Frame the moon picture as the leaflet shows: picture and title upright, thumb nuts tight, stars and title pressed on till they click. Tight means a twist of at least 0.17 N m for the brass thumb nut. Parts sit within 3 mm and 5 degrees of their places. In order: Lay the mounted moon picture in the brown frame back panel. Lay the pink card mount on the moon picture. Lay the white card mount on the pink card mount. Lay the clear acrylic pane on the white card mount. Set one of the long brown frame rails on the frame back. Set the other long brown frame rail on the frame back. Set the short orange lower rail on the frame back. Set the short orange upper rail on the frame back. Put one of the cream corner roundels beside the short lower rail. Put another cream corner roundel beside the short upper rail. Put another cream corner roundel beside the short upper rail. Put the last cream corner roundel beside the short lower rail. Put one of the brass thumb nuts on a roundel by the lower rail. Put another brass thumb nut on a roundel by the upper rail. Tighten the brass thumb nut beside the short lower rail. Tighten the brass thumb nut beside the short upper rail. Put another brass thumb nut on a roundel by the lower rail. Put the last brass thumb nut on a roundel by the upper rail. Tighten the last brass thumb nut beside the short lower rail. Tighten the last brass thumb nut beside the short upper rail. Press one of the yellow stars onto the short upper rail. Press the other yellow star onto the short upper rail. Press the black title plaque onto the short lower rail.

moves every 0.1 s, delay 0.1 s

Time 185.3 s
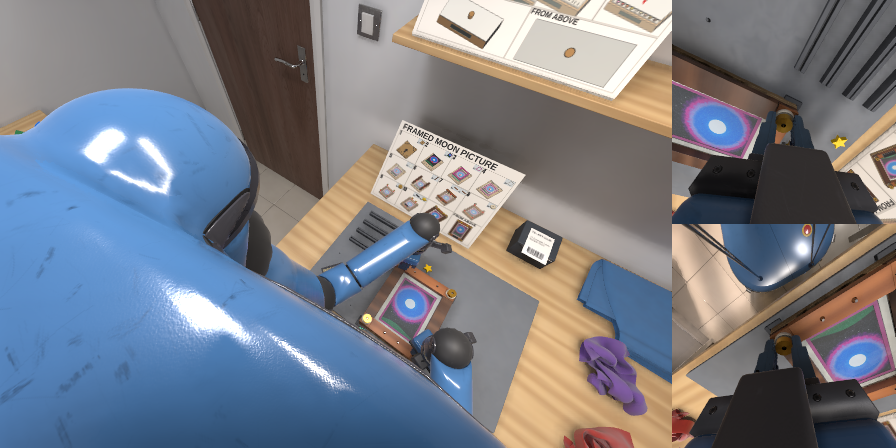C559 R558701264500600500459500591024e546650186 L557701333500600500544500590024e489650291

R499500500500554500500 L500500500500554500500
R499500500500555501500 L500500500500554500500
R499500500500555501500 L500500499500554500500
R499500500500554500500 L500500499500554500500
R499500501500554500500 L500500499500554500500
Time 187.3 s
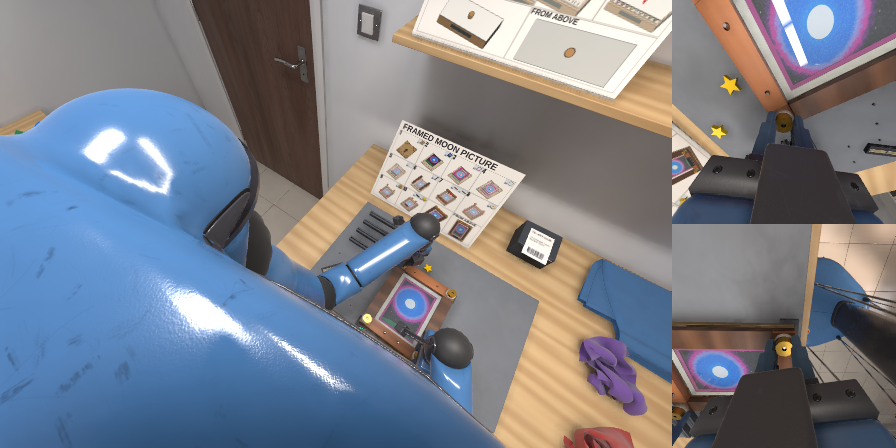C559 R558701264500600500448500414023e546650185 L557701333500600500401500485024e489650291

R499500501500554500500 L500500500500553500500
R499500501501549500500 L500500500500549500500
R499500501501540500500 L500500500500541500500
R500500501501527500500 L500500500500527499500
R500500501500512500500 L500499500500512499500
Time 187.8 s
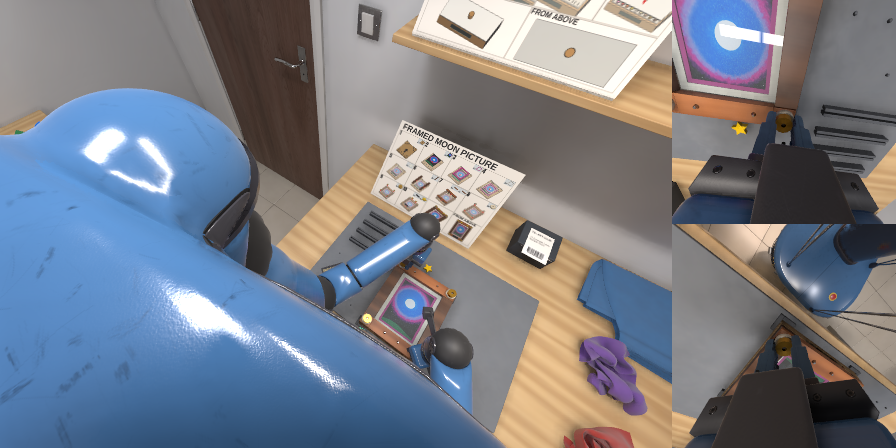C559 R558701264500600500401500485023e546650185 L557701333500600500425500566024e489650291

L500499500500503500500
hold
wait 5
R500500501501500500515 L500499500500500500515
R500500501501500500511 L500499500500500500509
hold
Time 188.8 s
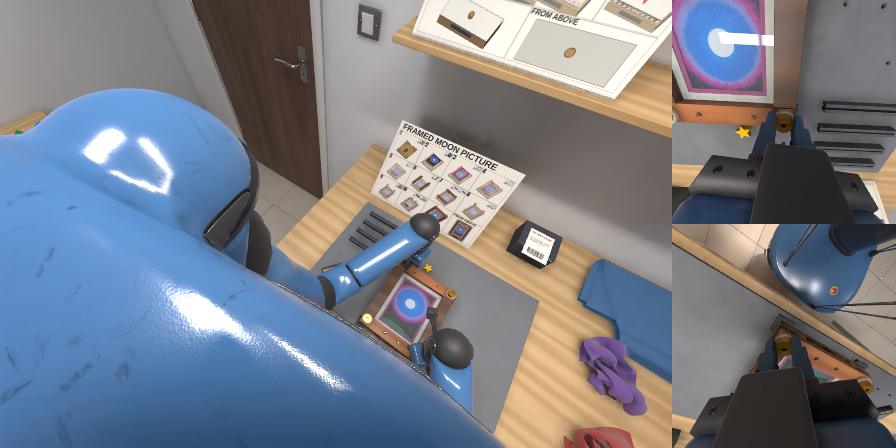C559 R558701264500600500400500491023e546650185 L557701333500600500429500570024e489650291

R500500501500499500500
hold
hold
R500500500500493500500 L500500500500493500500
R500500500500480500500 L500499500500481500500
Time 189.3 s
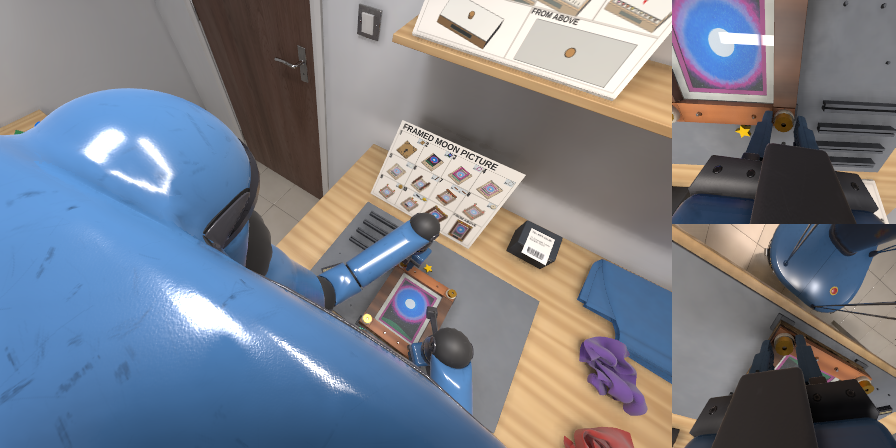C559 R558701264500600500401500489034e546650185 L557701333500600500428500569033e489650291

R500500500500466500500 L500499500500467500500
R500500500500453500500 L500500500500454500500
R500500500500445500500 L500500500500448500500
R500500500500443500500 L500500499500446500500
R500500500500443500500 L500500499500445500500
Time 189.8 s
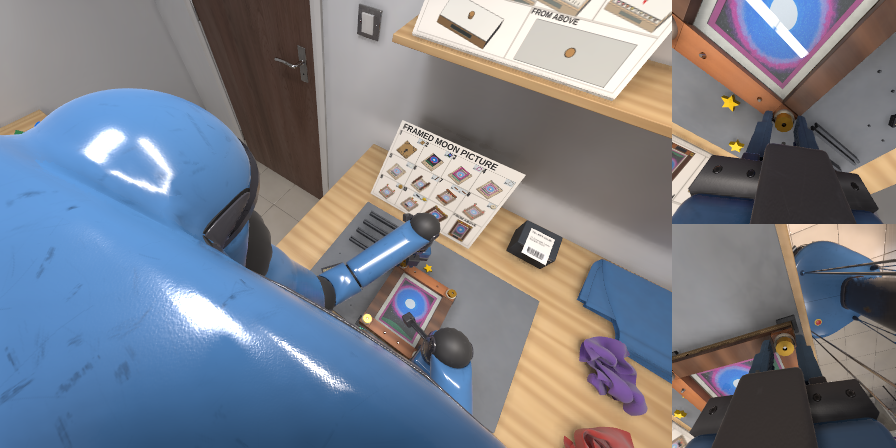C559 R558701264500600500439500421034e546650186 L557701333500600500400500499033e489650291

R500500500500443500500 L499500500500445500500
R500499500500443500500 L499500500500445500500
R499499499500443500500 L500500500500445500500
R499500499500443500500 L500499500499445500500
R500500500500443500500 L500499500499445500500
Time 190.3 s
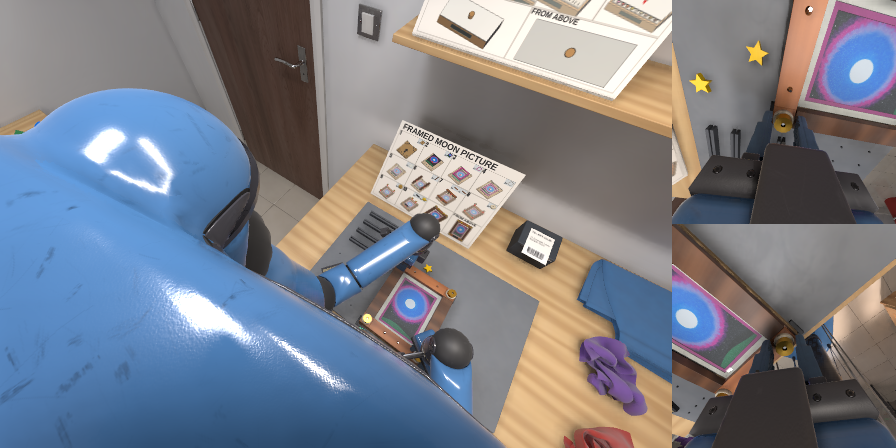C559 R558701264500600500542500409034e546650185 L557701333500600500451500413033e489650291

R500500500500443500500 L500500500500445500500
R500500500500443500500 L500500500500445500500
R500500500500443500500 L500500500500445500500
R500500500500443500500 L500500500500445500500
R500500500500442499500 L500500500500445500500
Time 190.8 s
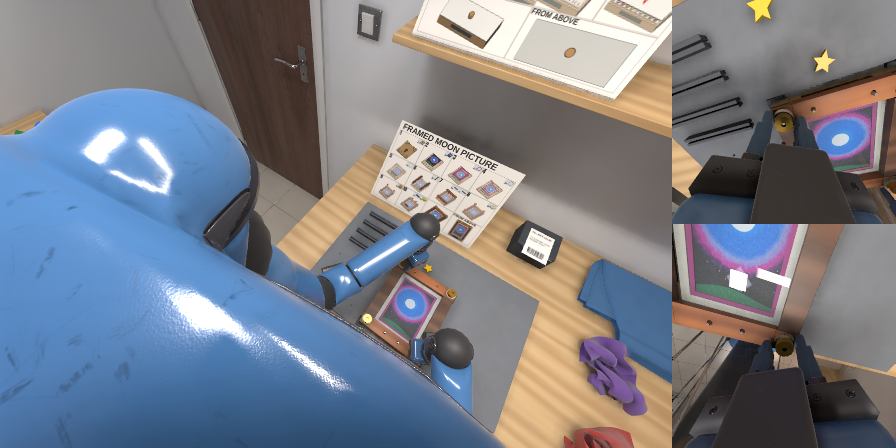C559 R558701264500600500600500494034e546650185 L557701333500600500551500414033e489650291

R500499500500442499500 L500499500500445500500
R500499500500443500500 L500499500500445500500
R500500500500443500500 L500500500500446500500
R500500500500443500500 L500500500500446500500
R500500500500443500500 L500500500500445500500
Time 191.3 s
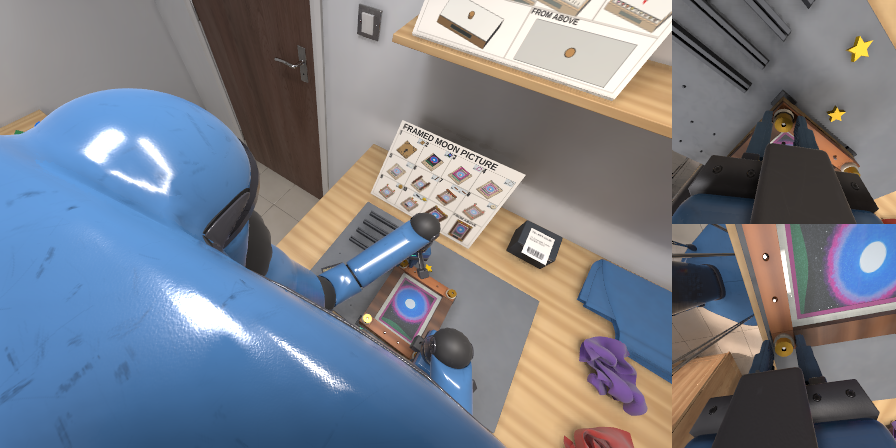C559 R558701264500600500551500586034e546650185 L557701333500600500600500500033e489650291

R500500500500443500500 L500500500500449499500
R500500500500443500500 L500500500500459499500
R500500500500443499500 L500499499500473500500
R500500500501443500500 L500499499500488500500
R500499500500448500500
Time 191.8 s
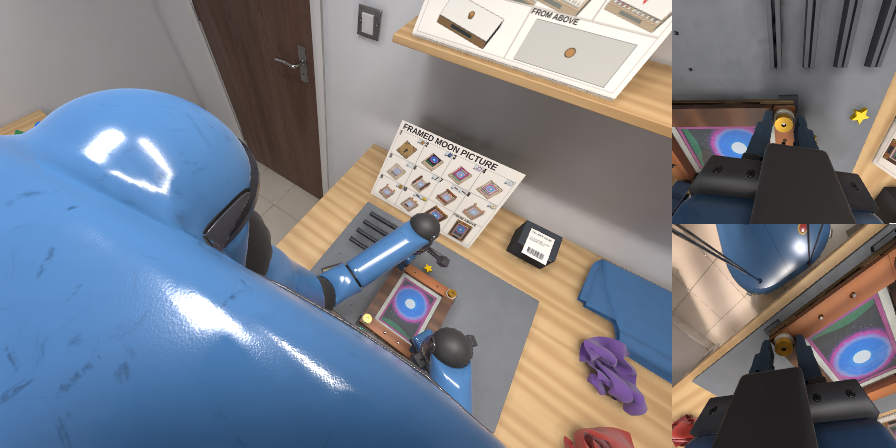C559 R558701264500600500447500585034e547650186 L557701333500600500574500568033e489650291

R500499500500457500500
R500500500500471500500
R500500500500488500500
hold
R500500500500500500500
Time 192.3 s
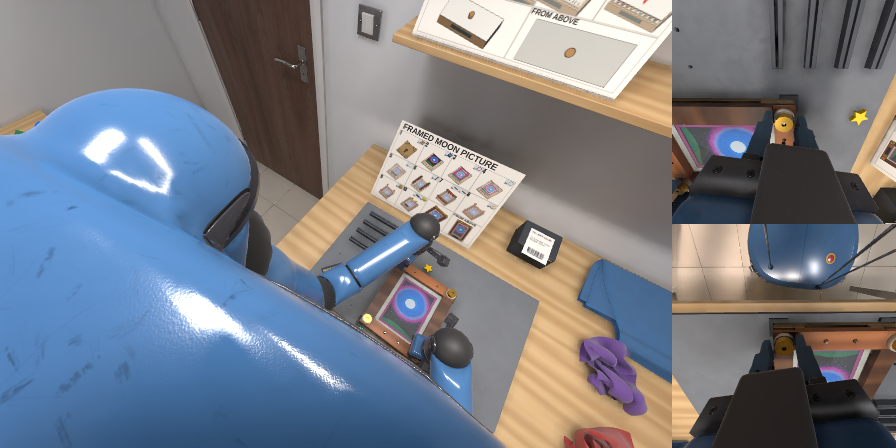C559 R558701264500600500410500544034e546650186 L557701333500600500573500568033e489650291

hold
hold
hold
R500499500500500500484 L500500500500500500485
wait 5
R499500500500502500500 L500500500500502500500
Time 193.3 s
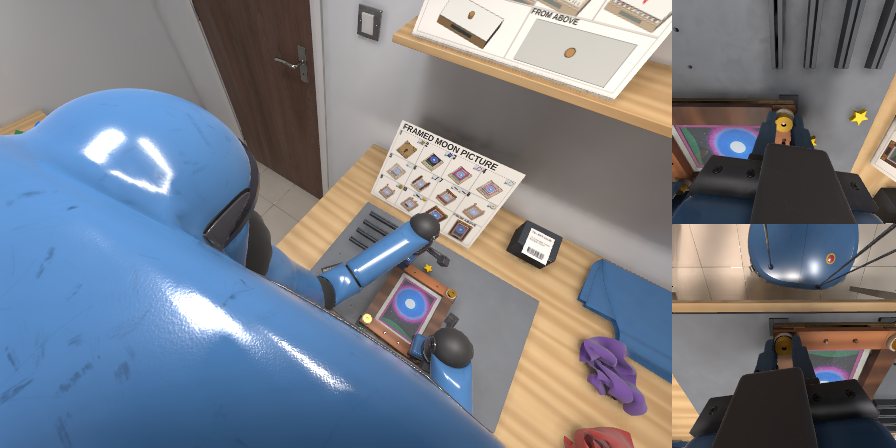C559 R558701264500600500410500544024e546650186 L557701333500600500573500568024e489650291

R499500500500512500500 L500500500500512500500
R499500500501525500500 L500500500500526500500
R500500500501538500500 L500500500500540500500
R500500500500548500500 L500500501500550500500
R499500500500552501500 L500499501500554500500
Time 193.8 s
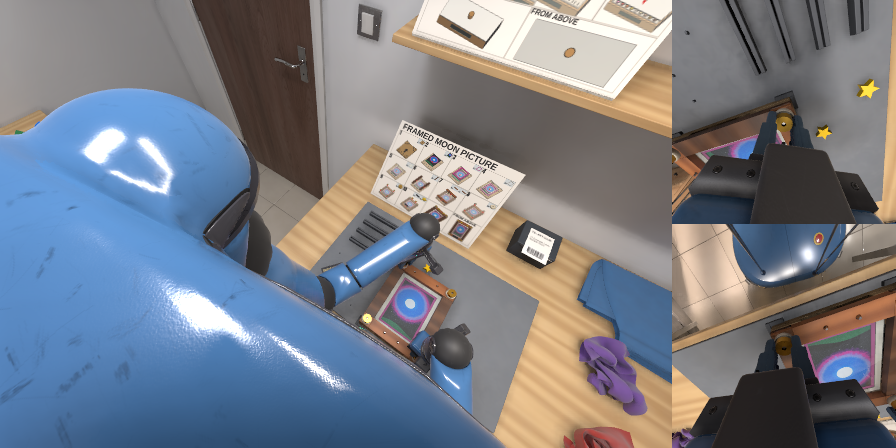C559 R558701264500600501439500579023e546650185 L557701333500600500596500527023e489650291

R499500500500553501500 L500499501500555500500
R499500500500553501500 L500499501500555500500
R499500500500553500500 L500499501501555500500
R499500500500553500500 L500499501501555500500
R499500500500553501500 L501499501500555500500
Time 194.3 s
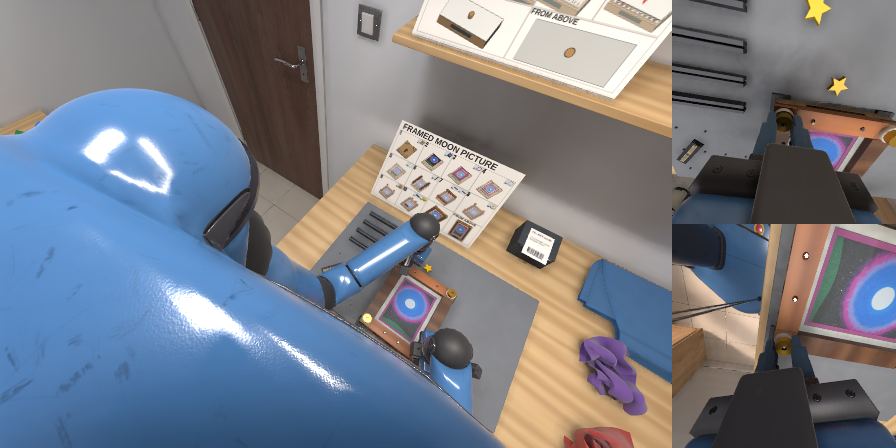C559 R558701264501600500534500594023e546650185 L557701333500600500572500431023e489650291

R499500501500553501500 L501499500500555500500
R500500501500553501500 L501499500500556500500
R500500501500553500500 L501500500500556499500
R500500501500553500500 L501500500500555499500
R500500501501553500500 L501500500500555500500
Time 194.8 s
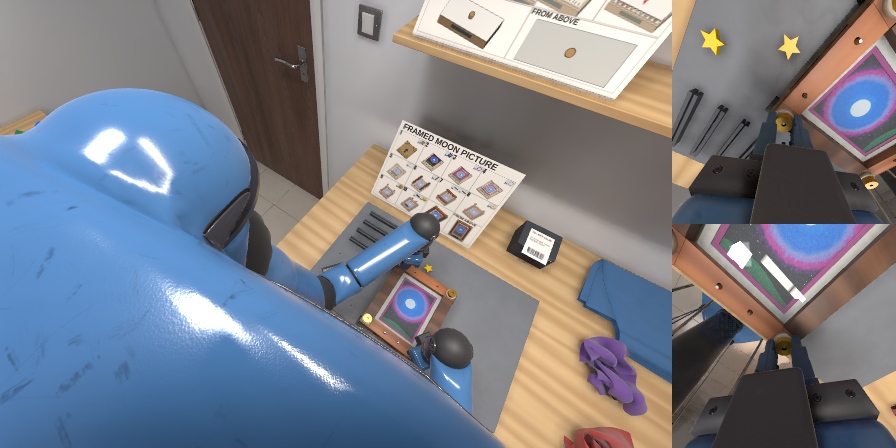C559 R558701264500600500598500522023e547650185 L557701333500600500477500403023e489650291

R500500501501553500500 L500500500500556500500
R500500501501553500500 L500500500500556500500
R500500501500553500500 L500500500500555500500
R500500501500553500500 L500500500501547500500
R501500501500553500500 L500500500500536500500
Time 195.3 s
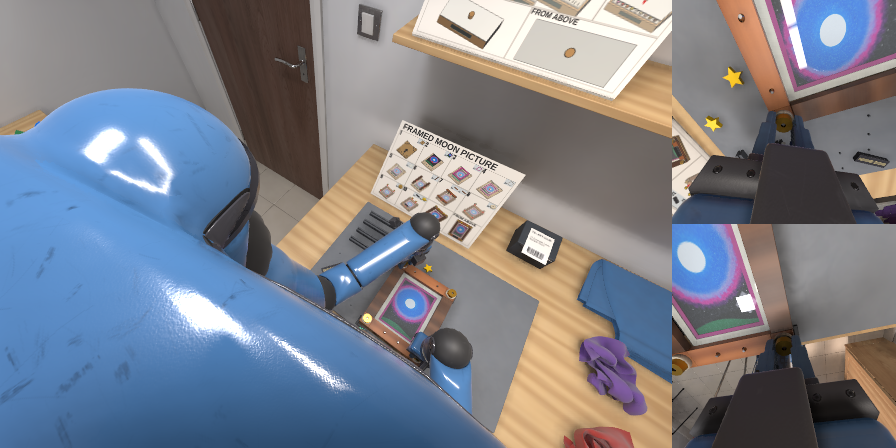C559 R558701264500600500571500430023e547650185 L557701333500600500405500469024e490650292

R501500501501554500500 L500500500500520500500
R500500500501554500500 L500500500500507500500
R499500500500554500500
R499500500500552500500
R500500500500544500500
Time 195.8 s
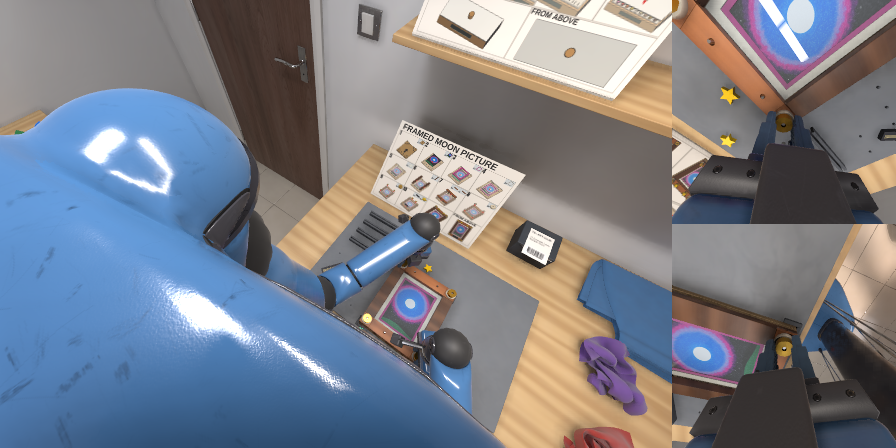C559 R558701264500600500479500402024e547650185 L557701333500600500400500494024e489650291

R501500500500535500500
R500500500500520500500
R500500500501507500500
hold
hold
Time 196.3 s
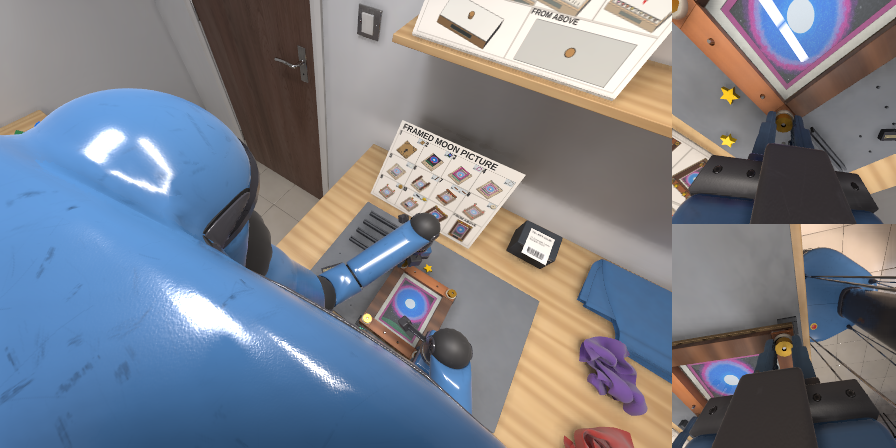C559 R558701264500600500441500420024e547650185 L557701333500600500400500494024e489650291

R500500500500500500500
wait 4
R500500500500506500500 L500501500500506500500
R500500500500512500500 L500501500500512500500
R500500500500518500500 L500500500500518500500
R500500500500522500500 L500500500500523500500
R500500500500524500500 L500500500500525500500
